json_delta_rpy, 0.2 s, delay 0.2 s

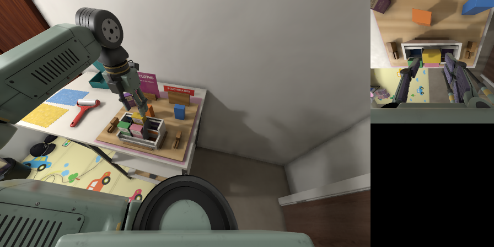R 574 187 175, 0 0 -100, -27 -96 0, 57. Base. Camera 232 0 502, 63 0 -78, 0 -100 0

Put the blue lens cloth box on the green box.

{"arm": {"position": {"x": 12.3, "y": -21.6, "z": 6.4}, "rotation": {"roll": 0.0, "pitch": 0.0, "yaw": -11.2}, "grip": 0.34}}
